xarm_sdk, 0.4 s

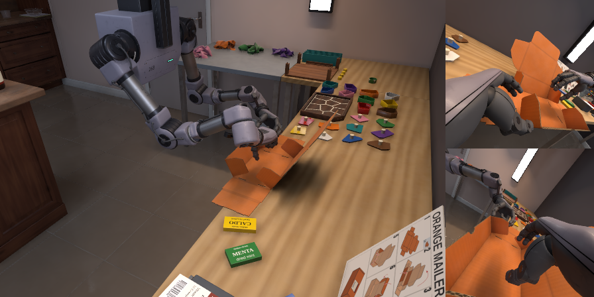R 546 -40 922, 1 36 -93, 13 92 36, 66, tips 15 6 124, 24 86 125, 5 87 125, -11 40 66, -27 38 59. L 485 150 889, 6 -93 -35, -100 -5 -4, 62, tips 15 -8 124, 24 -85 125, 5 -87 125, -11 -41 65, -27 -38 59. Base. Camera 900 -1032 1551, -40 76 -51, 89 46 0
right.set_servo_cartesian([545.9, -39.8, 922.3, 158.9, -2.3, 172.7])
right.set_gripper_position(580)
right.move_thumb(15.1, 6.0, 124.1)
right.move_index(24.1, 86.4, 125.2)
right.move_middle(5.0, 86.6, 125.2)
right.move_ring(-11.3, 39.8, 65.6)
right.move_little(-27.0, 37.6, 59.3)
left.set_servo_cartesian([484.7, 149.6, 889.1, -173.1, -69.3, -93.8])
left.set_gripper_position(552)
left.move_thumb(15.1, -8.4, 124.0)
left.move_index(23.9, -84.7, 125.3)
left.move_middle(5.0, -86.9, 125.3)
left.move_ring(-11.4, -40.5, 65.0)
left.move_little(-27.1, -37.8, 59.0)
base.move(0.0, 0.0, 0.0)

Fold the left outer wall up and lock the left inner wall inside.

right.set_servo_cartesian([555.6, -63.3, 938.7, 150.5, -24.4, 158.1])
right.set_gripper_position(573)
right.move_thumb(15.1, 6.9, 124.1)
right.move_index(24.3, 86.6, 125.2)
right.move_middle(5.0, 86.7, 125.3)
right.move_ring(-11.5, 40.3, 65.4)
right.move_little(-27.0, 37.5, 59.4)
left.set_servo_cartesian([503.2, 105.5, 943.0, -124.4, -70.1, -145.2])
left.set_gripper_position(572)
left.move_thumb(15.2, -7.3, 123.8)
left.move_index(23.9, -86.7, 125.2)
left.move_middle(5.0, -86.5, 125.3)
left.move_ring(-11.6, -40.9, 64.9)
left.move_little(-27.3, -37.7, 59.5)
